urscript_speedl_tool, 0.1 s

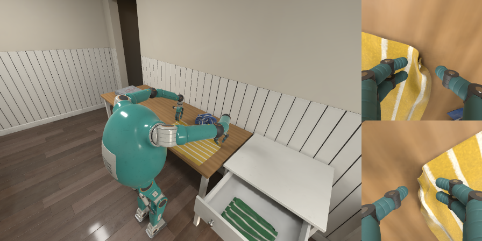R 379 819 1013, -1 100 0, -95 -1 -32, 41, tips 0 -29 145, 12 29 147, -12 29 146. L 24 817 1367, 1 100 -1, 53 0 85, 41, tips 0 29 145, 12 -29 146, -12 -29 146. Base. Camera 1666, 2 52 85, 100 -5 0

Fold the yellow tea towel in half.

speedl(in_tool([-0.002, 0.014, 0.035, -0.04, 0.02, -0.07]), a=5) # right
rq_move(189) # right
set_thumb([0.000, 0.000, 0.000]) # right
set_index([0.000, -0.015, 0.000]) # right
set_middle([0.000, -0.013, 0.000]) # right
speedl(in_tool([0.007, -0.006, 0.039, 0.00, 0.00, 0.00]), a=5) # left
rq_move(188) # left
set_thumb([0.000, 0.000, 0.000]) # left
set_index([0.000, 0.015, 0.000]) # left
set_middle([0.000, 0.016, 0.000]) # left
set_base([0.000, 0.000, 0.00])
